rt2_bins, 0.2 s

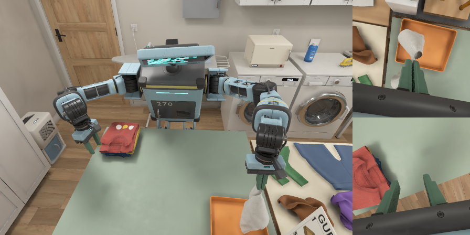R 490 -323 209, 3 14 -99, 98 -18 1, 44. L 667 352 245, 18 7 -98, -5 -100 -8, 2. Base. Camera 1083 93 869, -78 -6 -62, -7 100 -1

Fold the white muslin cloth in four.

0 128 128 128 128 128 128 152 121 118 138 126 128 128 252 128 128 128
